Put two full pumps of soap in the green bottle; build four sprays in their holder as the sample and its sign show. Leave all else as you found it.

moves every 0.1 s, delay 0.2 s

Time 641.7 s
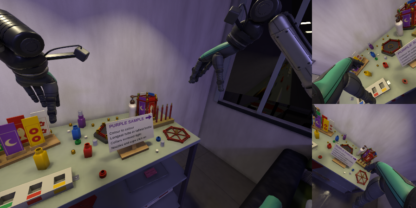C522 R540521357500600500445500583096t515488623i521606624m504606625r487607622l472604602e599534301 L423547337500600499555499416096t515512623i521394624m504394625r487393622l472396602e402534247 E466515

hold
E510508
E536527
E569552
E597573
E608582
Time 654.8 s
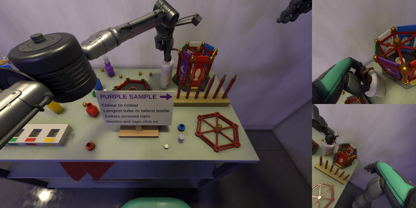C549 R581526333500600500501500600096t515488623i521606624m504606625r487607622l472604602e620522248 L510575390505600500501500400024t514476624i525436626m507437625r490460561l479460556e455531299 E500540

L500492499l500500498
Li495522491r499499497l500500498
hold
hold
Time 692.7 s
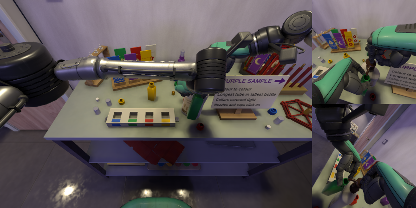C549 R537563339472595510411470533000t521544580i517549625m506543574r490540566l478539560e617535258 L533576328549585516550487414008t515470624i516438626m507455563r490457556l478458551e437536300 E500540

R501474499499503499500i500498499
R504479497499507497500i501496499 L497500495
R507490497498511495500 L491500486e492497500
R510499496497515494500 L485500480501501500500
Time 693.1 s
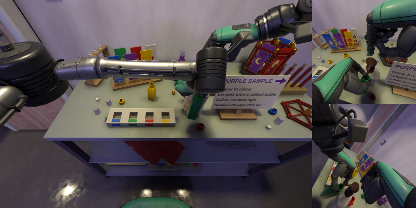C549 R537553338475596511412473538000t521544580i517550625m506543574r490540566l478539560e617532258 L533576328549585516550487414008t515470624i516438626m507455563r490457556l478458551e437536300 E500540

R510504496496516494500 L479499480501504500500
R510503496496516494500 L475498486501508499500
R510504496496516494500 L473498496501513498500
R510503496495516494500 L472498504502517498500e449500485
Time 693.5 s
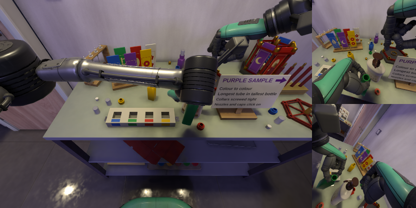C549 R542554337486599510421483558000t521544580i517548625m506543574r490540566l478539560e618530255 L524575320551585514545488411008t515470624i516438626m507455563r490457556l478458551e427535299 E500540

R510504497495516494500 L472497507502519498500e448499480
R510504497495516495500 L473497508502519497500e451500477
R510504496495516495500 L473497507502518497500
R509503497495514496500 L473497507502518497500
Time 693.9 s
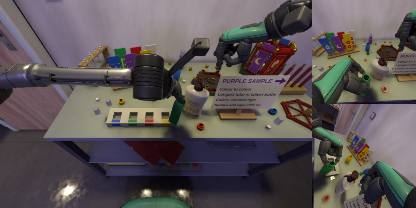C549 R547556335496600505436493577000t521544580i517548625m506543574r490540566l478539560e619529253 L513574322556583502520490402008t515470624i516438626m507455563r490457556l478458551e406535291 E500540

R507502498496511497500 L473496508502518497500
R505502498497507498500 L473497508501518497500
L473497508501518497500
R501500499499501499500 L473497508501518496500
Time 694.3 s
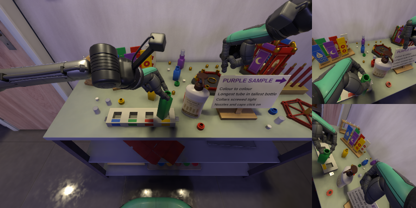C549 R550557334501600500450501586000t521544580i517548625m506543574r490540566l478539560e619528253 L502572325559580489493491401008t515470624i516438626m507455563r490457556l478458551e390536280 E500540

L473497508501518496500t503483494
L473497509502518497500e488499484
L474498509501518497500e492501489
R500500500 L474497508501518497500
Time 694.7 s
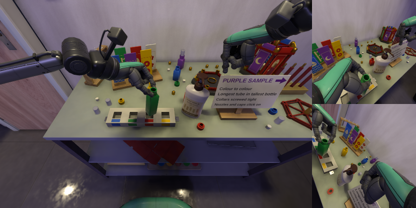C549 R551557334501600499451502587000t521544580i517548625m506543574r490540566l478539560e619528253 L490571328558577474467494406008t516470624i516438626m507455563r490457556l478458551e382536271 E500540

L475498507500518497500
L475497507500519496500
L475497507500519496500
L477501507500518497500
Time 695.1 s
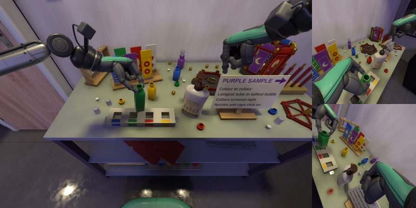C549 R551557334501600499450502587000t521544580i517548625m506543574r490540566l478539560e619528253 L479570331554574460443497418008t516470624i516438626m507455563r490457556l478458551e381539269 E500540

L482512506499518497500
L488521504499515497500
L494526502499509498500
L498522500e504505503
